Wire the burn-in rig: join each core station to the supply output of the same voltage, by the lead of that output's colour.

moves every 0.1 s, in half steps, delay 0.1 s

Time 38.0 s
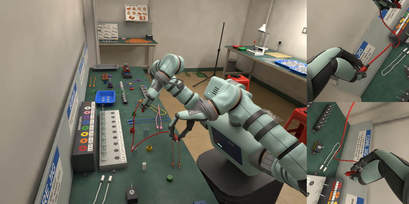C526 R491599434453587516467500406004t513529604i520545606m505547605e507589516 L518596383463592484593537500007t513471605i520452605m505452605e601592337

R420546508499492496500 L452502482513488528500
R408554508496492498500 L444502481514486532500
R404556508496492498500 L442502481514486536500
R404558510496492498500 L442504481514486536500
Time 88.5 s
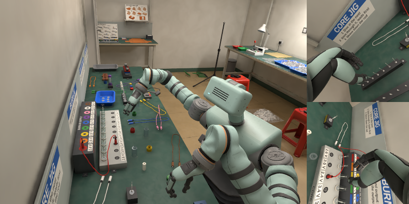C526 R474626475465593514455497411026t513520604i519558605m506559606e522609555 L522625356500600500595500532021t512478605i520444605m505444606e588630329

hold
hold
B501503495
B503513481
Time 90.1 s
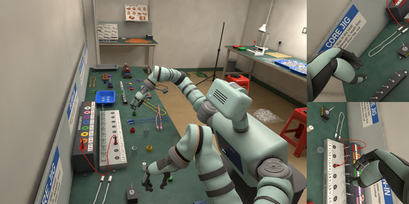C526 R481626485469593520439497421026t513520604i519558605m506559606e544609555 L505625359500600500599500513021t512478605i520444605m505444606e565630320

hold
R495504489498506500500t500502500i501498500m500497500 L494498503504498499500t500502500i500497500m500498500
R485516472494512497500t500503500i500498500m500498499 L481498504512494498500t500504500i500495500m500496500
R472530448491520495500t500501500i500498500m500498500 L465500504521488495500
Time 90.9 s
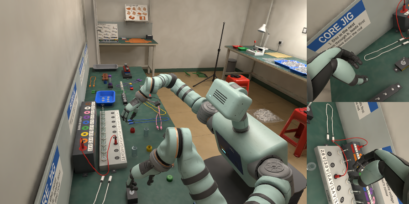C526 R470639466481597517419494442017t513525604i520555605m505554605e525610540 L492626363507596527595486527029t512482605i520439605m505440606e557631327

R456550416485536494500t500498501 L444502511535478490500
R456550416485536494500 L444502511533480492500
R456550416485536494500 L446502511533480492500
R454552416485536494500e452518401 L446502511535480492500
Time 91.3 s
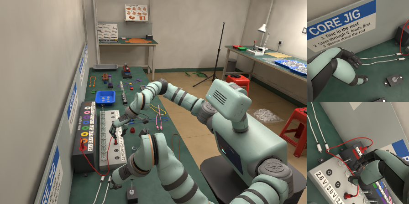C526 R460650447491599510406495467021t513523605i520556605m505556605e511614522 L479627366508585553589470535029t512482605i520439605m505440606e550631335

R456552418485536494500 L446502511535480492500
R458548420485534494500 L448502512531480492500
R461544426487532494500 L452502512529480494500
R473532444490524497500 L465500510523484495500
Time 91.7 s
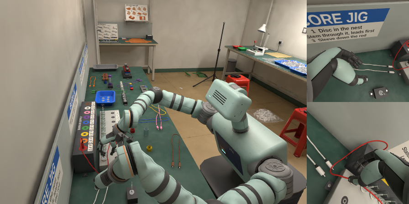C526 R451662429499600501400499493021t513523605i520556605m505556605e504618500 L466628369504568573580455538029t512482605i520439605m505440606e545630343

R484520466492516499500 L479500507514490498500
R494508485 L493498505
R501500496498502500500 L501496504502498500500
hold
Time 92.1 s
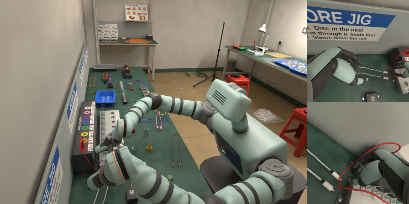C526 R448665424500600497400500501021t513523605i520556605m505556605e503620494 L463628370502563577578451539029t512482605i520439605m505440606e544629345

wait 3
R502496502
L506494501
hold
hold
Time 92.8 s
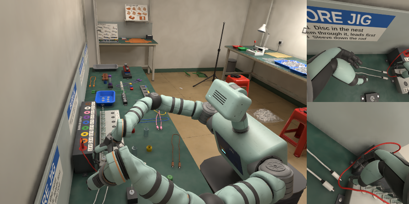C526 R448665424500600497400500501021t513523605i520556605m505556605e503620494 L463628370501563577578451539029t512482605i520439605m505440606e544629345

hold
R502496484502502500500
R501498464504504501500
R500510450504504501500
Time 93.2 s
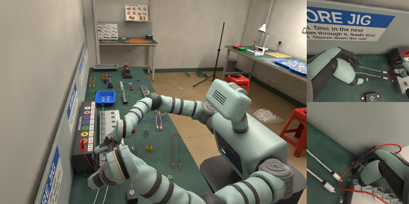C526 R448665420500600499400500502021t513523605i520556605m505556605e503620489 L463628370501563577578451539029t512482605i520439605m505440606e544629345

R501522446504504501500
R501534462
R502540484
R502540498500500502500 L503496504
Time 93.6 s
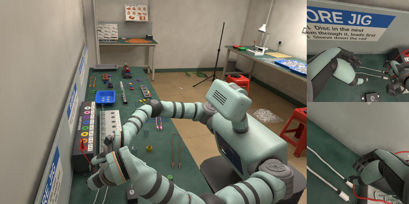C526 R448673412500600501400500504021t513523605i520556605m505556605e504625480 L463628370501563578578451539029t512482605i520439605m505440606e544629345

R502536500
R504534501
R502532502
R502524502
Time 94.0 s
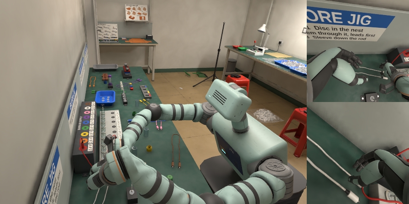C526 R447681412500600501400500504021t513523605i520556605m505556605e503629479 L463628370501563578578451539029t512482605i520439605m505440606e544629345

R504512502
R504502501
hold
R502498502
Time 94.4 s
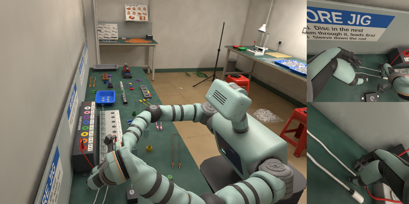C526 R447683412500600501400500504020t513523605i520556605m505556605e503631479 L463628370501563578578451539029t512482605i520439605m505440606e544629345

Rt500504500i500498500m500498500
Rt500506500i500496500m500495500
Ri500496500
Rt500506499i500496500m500495500
Rt500506499i500495500m500495500
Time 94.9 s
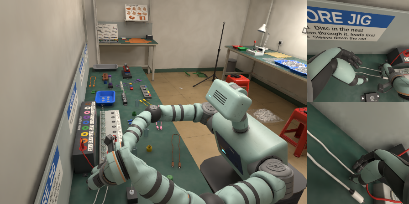C526 R448683412500600501400500504011t513527605i520552605m505551605e503631479 L463628370501563578578451539029t512482605i520439605m505440606e544629345

Rt500506500m500495500
Ri500495500m500495500
Rt500505500i500495500m500495500
Rt500507500i500495500m500495500
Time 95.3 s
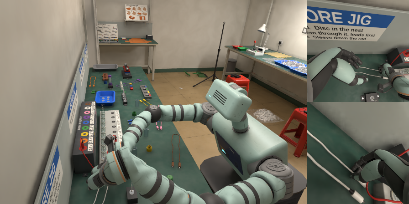C526 R448683412500600501400500504002t513531605i520546605m506545606e503631479 L463628370501563578578451539029t512482605i520439605m505440606e544629345

Rt500508499i500495499m500500499
Rt500510499i500494499
R502498500t500506499i500494499
R502494498i499494498
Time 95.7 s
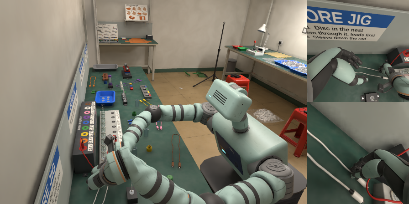C526 R447683412500600501400500504000t513533606i521543606m506546605e503631479 L463628370501563578578451539029t512482605i520439605m505440606e544629345

R503490490t500512497i498497499m499497499
R502490484t501516496i498497499m499495499
R501492478
R502494472t501512497i499498500m500496499
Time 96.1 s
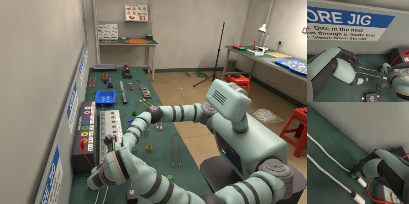C526 R447682408500600501400500504000t512534606i520541605m505546606e504631475 L463628370501563578578451539029t512482605i520439605m505440606e544629345

R503498474t501511497
R503502480
R502502488
R502502496i500498499
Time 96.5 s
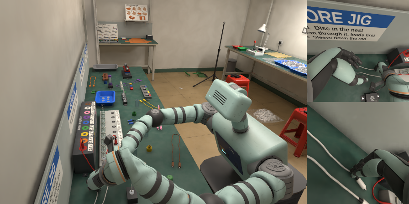C526 R447683403500600501400500504000t512535606i520542605m505546606e506632469 L463628370501563578578451539029t512482605i520439605m505440606e544629345

Rt501505499i500502500m500500499
Rt501495500i501511502m500506500
Rt501489499i501514501m500510500
Rt501487498i501516500m500510499
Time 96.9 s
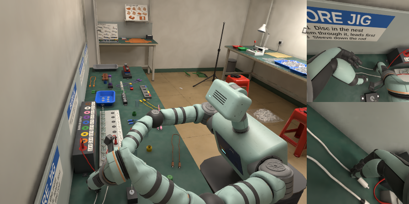C526 R447683403500600501400500504004t513531606i520547607m505551606e506632469 L463628370501563578578451539029t512482605i520439605m505440606e544629345

R502498502t500491499i500515499m500506500
Ri500506498m500502500
Ri500501499
R504494502i500498500
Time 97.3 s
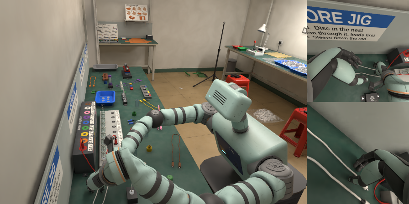C526 R447683403500600501400500504022t513523605i520558605m505556605e506632469 L463628370501563578578451539029t512482605i520439605m505440606e544629345

R504488502
R504480502
R502466502i500499500e505484491
R504456502
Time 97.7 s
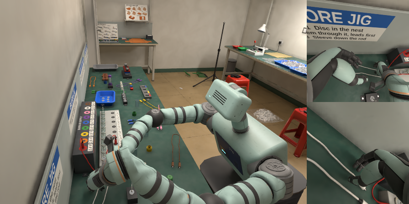C526 R447679403500600501400500504021t513522605i520557605m505556605e506629469 L463628370502563578578451539029t512482605i520439605m505440606e544629345

R505450509
R504454515
R503460525
R506468535
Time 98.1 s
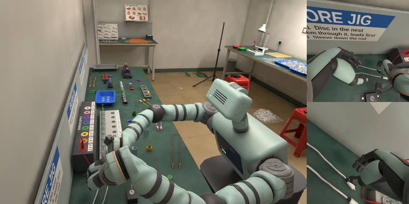C526 R447670406499600501400499504021t513522605i520556605m505556605e505624473 L463628370501563578578451539029t512482605i520439605m505440606e544629345

R507472543
R507476543
R506482533
R503486521
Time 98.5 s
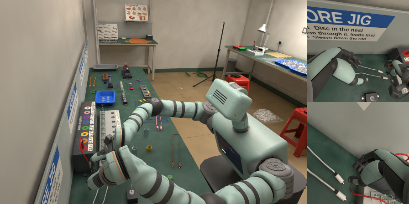C526 R448666414499600501400499504021t513522605i520556605m505556605e504621482 L463628370501563578578451539029t512482605i520439605m505440606e544629345

hold
hold
hold
R504506499500508500500
R505518495500514500500
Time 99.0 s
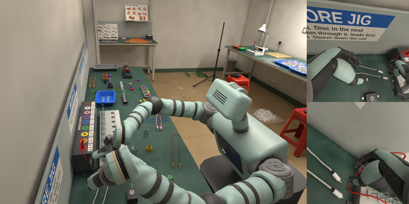C526 R448665415500600501400500505021t513522605i520556605m505556605e504621482 L463628370501563578578451539029t512482605i520439605m505440606e544629345

R503536490502518498500
R504550488502520498500
R503554492500514500500
R504548499500506502500
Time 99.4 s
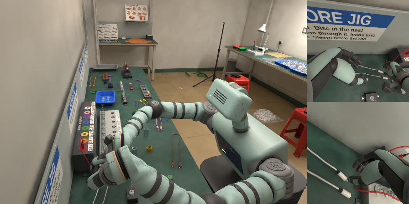C526 R448675413501600502402501518021t513522605i520556605m505556605e505626476 L463628370501563578578451539029t512482605i520439605m505440606e544629345

R504536502
R504526502
R502516502500500500500
R502510502
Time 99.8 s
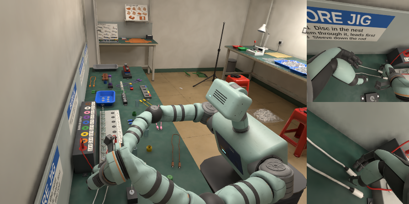C526 R448683412500600502402500520021t513522605i520556605m505556605e504630475 L463628370501563577578451539029t512482605i520439605m505440606e544629345

hold
hold
hold
hold
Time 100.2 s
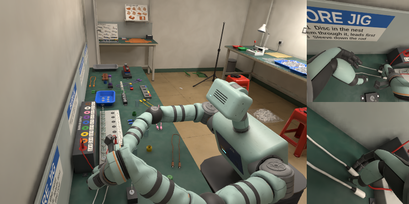C526 R448683412501600502402500520021t512523605i520556605m505556605e504630475 L463628370501563578578451539029t512482605i520439605m505440606e544629345

hold
R502500500t500503500i500497500m500497500
Rt500506500i500495500m500495500
Ri500495500m500495500
Rt501507500i500495500m500495500
Rt501508499i500495500m500495500
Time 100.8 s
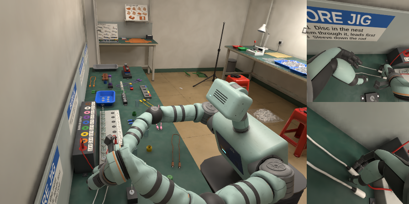C526 R449683412501600502402500520014t512525605i520551605m505552605e504630475 L463628370501563578578451539029t512482605i520439605m505440606e544629345

Rt501508499i500495500m500495500
Rt501504499i500496500m500499500
Rt501510497i499497498m500497498
Rt502516495i498495498m499495497
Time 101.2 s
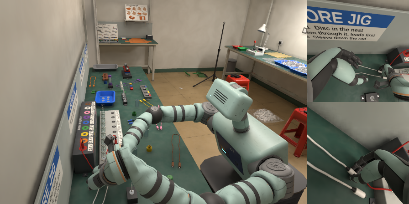C526 R448683412501600502402500520009t512526605i521548606m505549606e504630475 L463628370501563578578451539029t512482605i520439605m505440606e544629345

Rt502521493i498493497m499492496
Rt503519493
Ri499492497
R501498504
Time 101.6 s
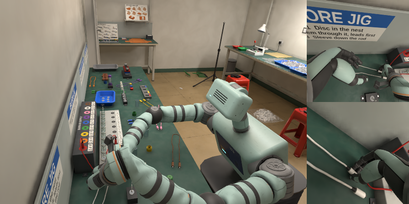C526 R449683412501600502402500520007t512528605i520548605m505548605e504630475 L463628370501563578578451539029t512482605i520439605m505440606e544629345

R501488504 L501500506
R502474502e501486492 L500502512
R504450502 L499504522
R504432502 L498506528500500502500
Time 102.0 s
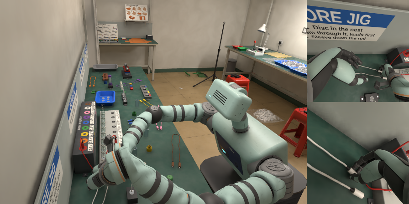C526 R448680412500600502402500520007t512529605i521548605m505548605e504626475 L462629371502563578578451539029t512482605i520439605m505440606e544630346

R506428501497498506500 L498506532
R508434499496496516500 L496510534
R512444498492490527500 L494512533
R516456498489486537500 L494510533
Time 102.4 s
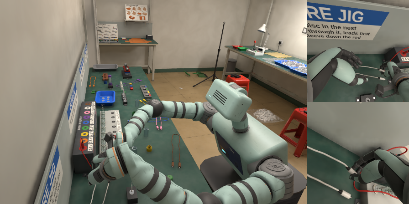C526 R449666412492600499402492517007t512529605i521548605m505548605e505619480 L461631378501563577578451539029t512482605i520439605m505440606e542632349

R518462498486486543500 L494510533
R519464496486484547500 L494510533
R519466496486482547500t501518494i498491497 L494510531
R519468496486484547500e498504528 L496510534
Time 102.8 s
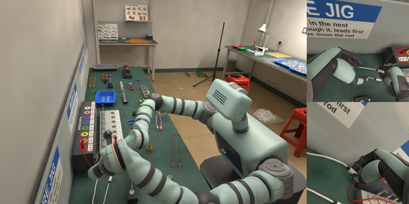C526 R452657411460591487408461508007t512529605i521548605m505548605e504618490 L458634385501563577578451539029t512482605i520439605m505440606e541633352

R519468496486484547500 L496510534
R517468496486484547500 L494508531
R517472496486484545500 L494508530
R515474496489484541500e496518512 L496508528
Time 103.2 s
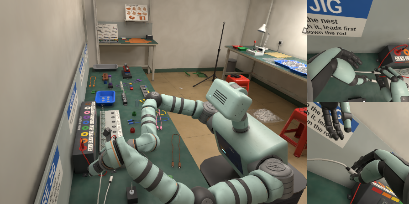C526 R454650409434570471427432504007t511528605i521547606m505548605e504620495 L456636392501563577578451539029t512482605i520439605m505440606e539634356

R510480497492488533500e498514504 L497506522
R506484499493494521500 L500502514
R504490499497498510500 L503500506
hold
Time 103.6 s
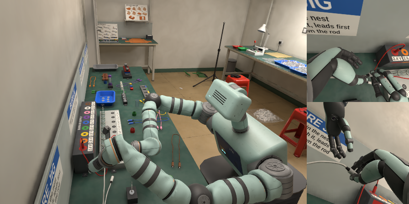C526 R456646408424553462442418503007t511528605i521547605m505548605e503622496 L455638397501563577578451539029t512482605i520439605m505440606e538635358

R502498500
hold
hold
L505502507502500500500
L506508513504500502500
